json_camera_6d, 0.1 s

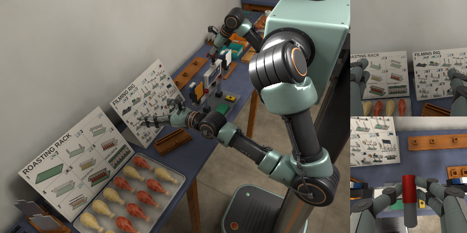R 184 -309 1248, -29 45 85, 55 -65 53, 17, tips 0 -17 144, 12 17 146, -12 17 146. L -65 -21 920, -78 -21 59, 60 -53 60, 126, tips 0 75 145, 12 -74 147, -12 -74 147. Base. Camera 1000, -11 -71 -69
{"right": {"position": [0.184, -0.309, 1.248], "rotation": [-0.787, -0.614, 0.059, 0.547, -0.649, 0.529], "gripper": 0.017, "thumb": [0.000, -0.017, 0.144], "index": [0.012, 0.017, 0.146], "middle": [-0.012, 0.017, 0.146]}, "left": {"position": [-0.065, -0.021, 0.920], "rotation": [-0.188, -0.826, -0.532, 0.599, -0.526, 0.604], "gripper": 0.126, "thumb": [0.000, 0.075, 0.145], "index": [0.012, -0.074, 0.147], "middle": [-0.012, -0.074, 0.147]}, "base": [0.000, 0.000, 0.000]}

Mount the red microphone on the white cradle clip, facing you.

{"right": {"position": [0.183, -0.307, 1.247], "rotation": [-0.789, -0.612, 0.048, 0.539, -0.654, 0.530], "gripper": 0.002, "thumb": [0.000, 0.004, 0.134], "index": [0.012, 0.001, 0.139], "middle": [-0.012, 0.000, 0.139]}, "left": {"position": [-0.065, -0.021, 0.920], "rotation": [-0.187, -0.825, -0.533, 0.599, -0.526, 0.604], "gripper": 0.126, "thumb": [0.000, 0.075, 0.145], "index": [0.012, -0.074, 0.147], "middle": [-0.012, -0.074, 0.147]}, "base": [0.000, 0.000, 0.000]}
